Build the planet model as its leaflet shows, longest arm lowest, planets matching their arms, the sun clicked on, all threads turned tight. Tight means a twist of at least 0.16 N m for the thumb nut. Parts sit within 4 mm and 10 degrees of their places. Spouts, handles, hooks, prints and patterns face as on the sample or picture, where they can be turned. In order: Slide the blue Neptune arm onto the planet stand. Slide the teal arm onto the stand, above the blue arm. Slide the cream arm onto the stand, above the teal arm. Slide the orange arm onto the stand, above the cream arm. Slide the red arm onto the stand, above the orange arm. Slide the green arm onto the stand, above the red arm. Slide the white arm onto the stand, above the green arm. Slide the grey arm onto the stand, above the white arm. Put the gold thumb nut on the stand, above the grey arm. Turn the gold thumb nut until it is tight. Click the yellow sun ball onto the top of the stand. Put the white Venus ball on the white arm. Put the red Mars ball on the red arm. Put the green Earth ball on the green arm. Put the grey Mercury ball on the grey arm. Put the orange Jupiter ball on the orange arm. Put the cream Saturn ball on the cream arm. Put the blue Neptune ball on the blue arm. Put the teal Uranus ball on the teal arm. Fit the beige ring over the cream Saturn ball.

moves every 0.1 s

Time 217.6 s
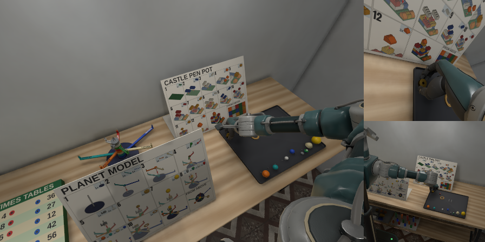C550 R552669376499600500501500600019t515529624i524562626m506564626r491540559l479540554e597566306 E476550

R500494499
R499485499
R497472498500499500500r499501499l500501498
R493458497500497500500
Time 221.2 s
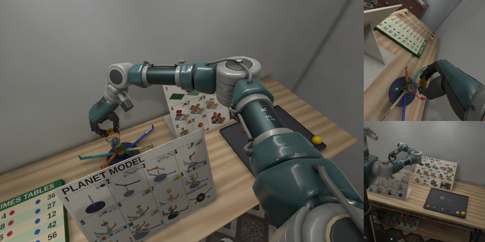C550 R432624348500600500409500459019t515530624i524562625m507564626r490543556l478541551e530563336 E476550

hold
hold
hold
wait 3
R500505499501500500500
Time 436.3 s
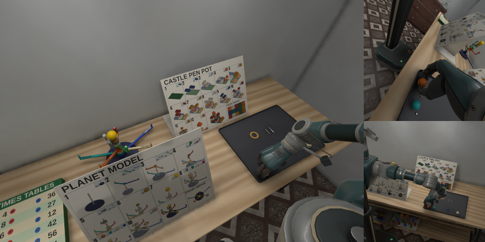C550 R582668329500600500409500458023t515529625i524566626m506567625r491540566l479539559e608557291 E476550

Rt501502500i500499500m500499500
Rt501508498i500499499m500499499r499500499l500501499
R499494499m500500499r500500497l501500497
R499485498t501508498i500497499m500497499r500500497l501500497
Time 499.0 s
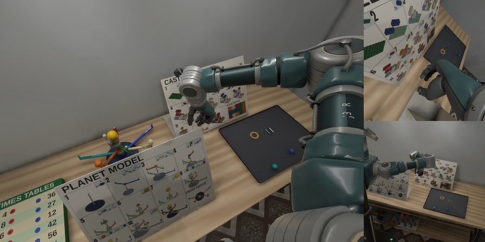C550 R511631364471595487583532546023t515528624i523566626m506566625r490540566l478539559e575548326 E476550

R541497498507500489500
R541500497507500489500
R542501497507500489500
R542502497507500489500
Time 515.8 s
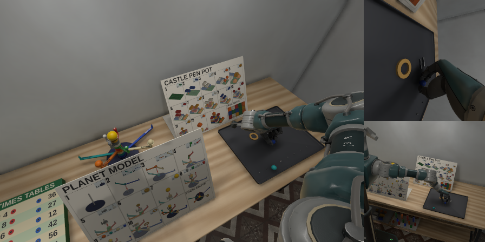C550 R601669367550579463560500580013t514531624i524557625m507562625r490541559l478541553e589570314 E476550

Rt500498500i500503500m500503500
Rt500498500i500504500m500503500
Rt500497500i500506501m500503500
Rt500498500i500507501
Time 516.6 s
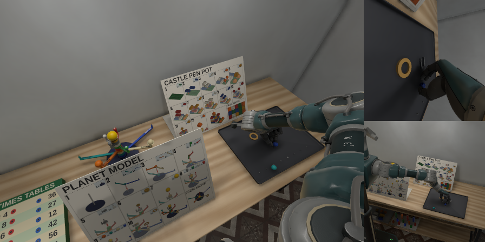C550 R601670367549579463560500580021t514528624i523561624m507566625r490541559l478541553e589570314 E476550

hold
Ri501505502
hold
hold
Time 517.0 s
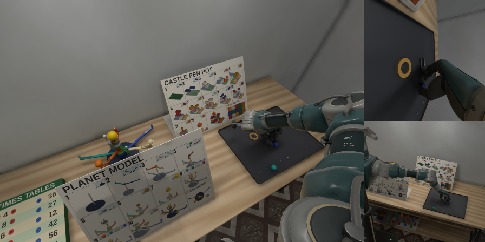C550 R601669367549579463560500580021t514528624i523562625m507566625r490541559l478541553e590570314 E476550

Ri502506502
hold
hold
hold
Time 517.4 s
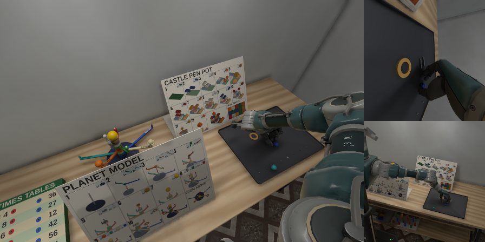C550 R601669367549579463560500580021t514528624i523562625m507566625r490541559l478541553e590570314 E476550

hold
hold
Ri501507501
hold
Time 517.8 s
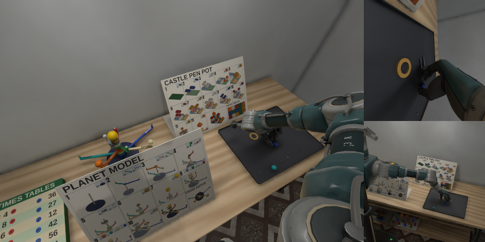C550 R601669367549579463560500580021t514528624i523562625m507566625r490541559l478541553e590570314 E476550

hold
R499498500i502508502
R498495501501500501500
R500490500504504504500
R503486498507508509500i500501500
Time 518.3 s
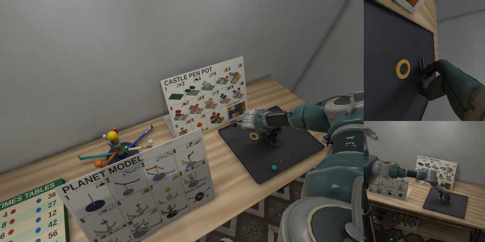C550 R601668367547580464561500579025t514528624i525569627m507566625r490541559l478541553e591568312 E476550

R505484496510511511500i499499499r500500502l500499502
R505485495511511511500i499498499r500500504l501498503
R503491496507508508500t501499500l501498503
Rm500501500r500501503l501499503
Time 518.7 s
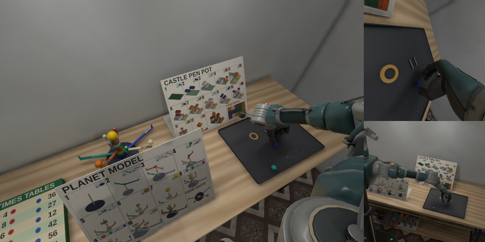C550 R602663367531590469571500570024t514528624i524568626m507566625r490540562l479539556e597564306 E476550

R500499499r500500502
Rr500500502
Rl500500501
Rr500500502
Rl500501501
hold
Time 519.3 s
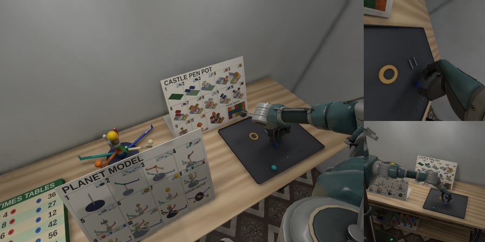C550 R602663366530590469572500569026t515527624i524567626m507567625r490541566l479539559e598564306 E476550

R500499498
hold
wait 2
R502497496505504504500t500504500i500493499m500495500
R505494493510509508500t500509500
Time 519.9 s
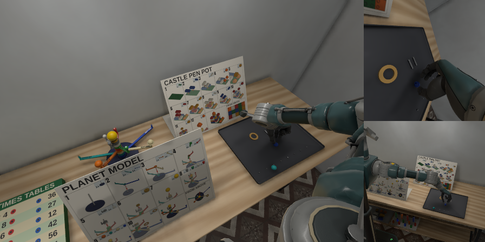C550 R603663366528591470573500569024t515527624i524566626m507566625r490541566l479539559e599563305 E476550

R508494490513512510500t500506500i500494499m500495500
R508497490513512510500i500495500m500495500
R508501489513511509500t500501500i500498500m500498500
R508503488513511509500t500504499i499499500m499498499r500500499
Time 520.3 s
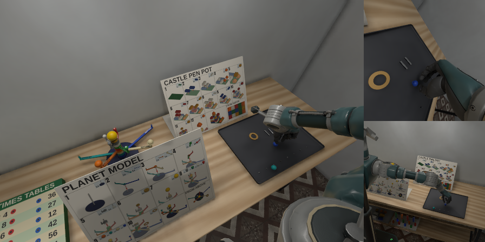C550 R605662363511598484583500556011t515534624i524559625m507560625r490541566l479539559e604560298 E476550

R508505486514511508500t500501500i500499500m500498500r500499500
R508506486513511507500i499500500m500499500
R505509490509507505500t500503499i500498499m500498499r500500498l500500499
R502511496t500499500i500501500m499500500r499500500l500500501
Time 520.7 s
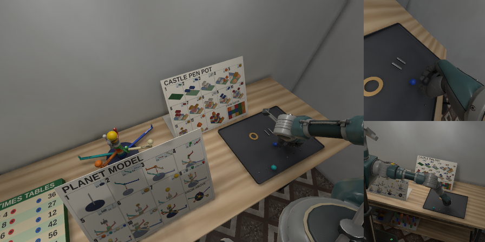C550 R608665360500600500590500544007t515536624i523558625m506558625r490540566l479539559e607558293 E476550

R500512499t500503499i500499500m500498500r500500499l500500499
R500510499t500503499i500499500m500498500r500500497l500500498
R499507499r500500497
R499504499i500499500r500500497l501500497
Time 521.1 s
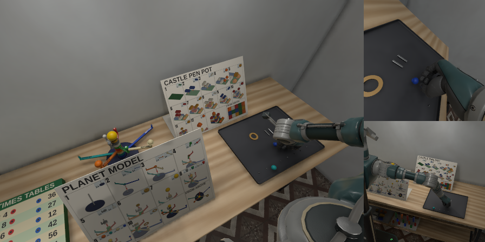C550 R608669359500600500590500544003t515539623i523557625m506556625r490540563l478539557e606560294 E476550

Rt500496501i500502500m500501500r500500503l500500502
Rt500500501i500499500m500499500r500500502l500500502
Rt500501500i500499500r500501499l500501500
Rr500500497l501500497
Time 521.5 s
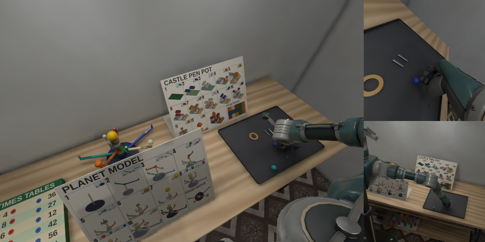C550 R608670360500600500590500544003t515538623i523556625m506556625r490540564l478540558e606560295 E476550

Rt500498501i500501501m500502501r500500502l500500501
Rr500500502l500499503
Rr500500502l500499502
R500499500r500500502l500500501
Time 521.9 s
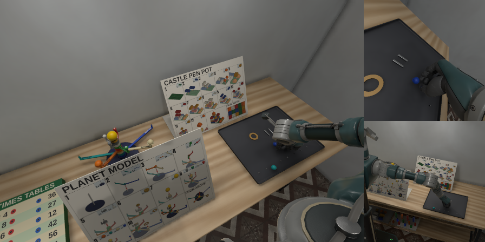C550 R608670360500600500590500544006t515536624i524557626m506557625r490540565l478539559e606560295 E476550

R500499502
R499499503
R497499503
R496499502
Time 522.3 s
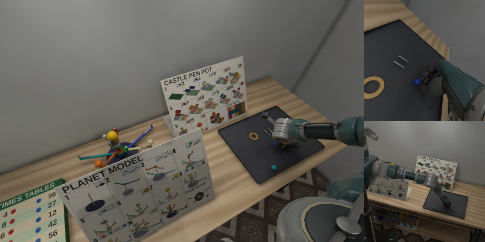C550 R608670361500600500590500544006t515536624i524557626m506557625r490540566l478539559e605561295 E476550

R495499502
R495499502
R496499502
R497499502
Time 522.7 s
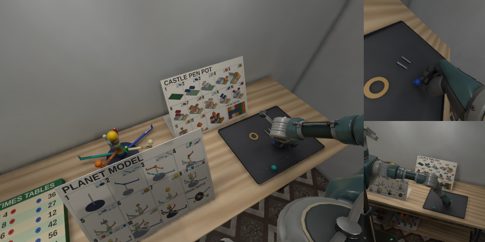C550 R606670362500600500590500544006t515536624i524557626m506557625r490540566l478539559e605561296 E476550

R497499501
hold
hold
hold
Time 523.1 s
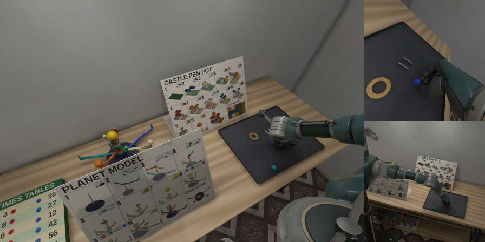C550 R606670363500600500590500544006t515536624i524557626m506557625r490540566l478539559e604561297 E476550

R501498498
R502496497
R502491496502497501500
R501486496504494502500
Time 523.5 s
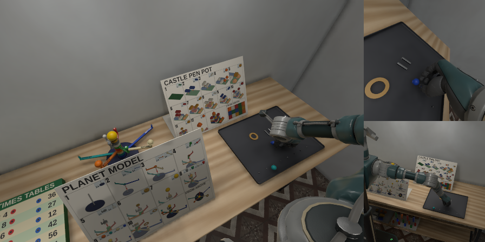C550 R606669362499600501589500545006t515536624i524557626m506557625r490540566l478539559e606560295 E476550

R500485497507490503500
R499487499509486503500
R498489500510484504500
R498489500511484505500
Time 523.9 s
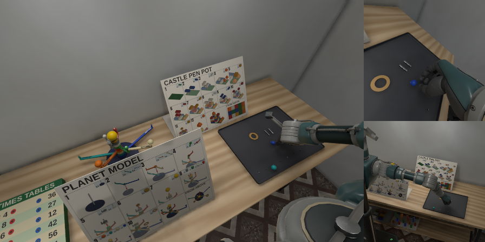C550 R606663363494599511580498560006t515536624i524557626m506557625r490540566l478539559e610556288 E476550

R498489499510484506500
R498490499509485506500
R498493499506491504500
hold
